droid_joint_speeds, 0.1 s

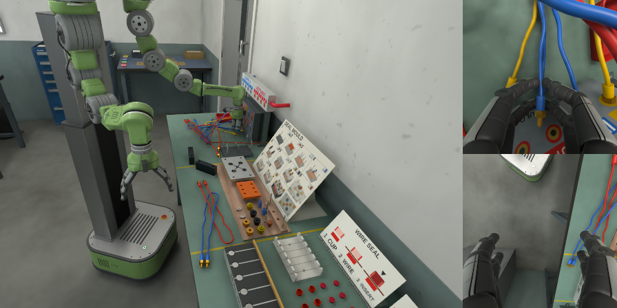R joints 34 -20 69 61 56 -143 -13, 406 -420 187, 0 0 -100, 82 57 0, 126, tips 18 -74 147, 18 74 147, -18 74 147, -18 -74 147. L joints 23 17 25 43 14 -95 -78, 524 456 34, -2 26 -96, -8 96 26, 2, tips 19 10 148, 18 -8 148, -18 -5 143, -18 5 145. Torso joints 822. Base. Camera 801 -1021 756, -17 83 -52, 97 24 6

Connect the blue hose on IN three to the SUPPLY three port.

[0.00, 0.00, 0.00, 0.00, 0.00, 0.00, 0.00, 0.00, 0.000, 0.000, 0.000, 0.000, 0.000, 0.000, 0.000, 0.000, 0.000, 0.000, 0.000, 0.000, -0.04, -0.18, 0.19, 0.15, 0.10, -0.23, 0.09, 1.00, 0.000, 0.039, 0.029, 0.000, -0.050, 0.040, 0.000, -0.041, 0.030, 0.000, 0.050, 0.040, 0.000, 0.000, 0.000, 0.00]
